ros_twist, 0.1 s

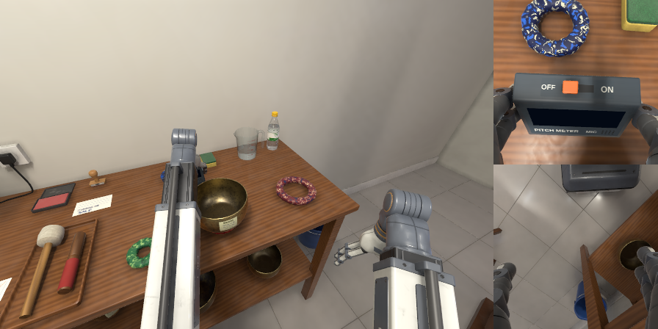R 441 -170 36, 0 0 -100, 0 100 0, 126, tips 0 -75 146, 12 74 147, -12 74 147. L 545 477 102, 33 34 -88, 72 -69 0, 106, tips 0 63 146, 12 -60 147, -12 -60 147. Camera 43 33 594, 76 30 -57, 37 -93 0

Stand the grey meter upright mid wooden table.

right_twist: {linear: {x: 0.000, y: 0.000, z: 0.000}, angular: {x: 0.00, y: 0.00, z: 0.00}}
right_gripper: {position: 0.126}
right_thumb: {thumb_x: 0.000, thumb_y: 0.000, thumb_z: 0.000}
right_index: {index_x: 0.000, index_y: 0.000, index_z: 0.000}
right_middle: {middle_x: 0.000, middle_y: 0.000, middle_z: 0.000}
left_twist: {linear: {x: -0.177, y: 0.154, z: -0.003}, angular: {x: 0.00, y: 0.00, z: 0.00}}
left_gripper: {position: 0.091}
left_thumb: {thumb_x: 0.000, thumb_y: 0.000, thumb_z: 0.000}
left_index: {index_x: 0.000, index_y: 0.000, index_z: 0.000}
left_middle: {middle_x: 0.000, middle_y: 0.000, middle_z: 0.000}
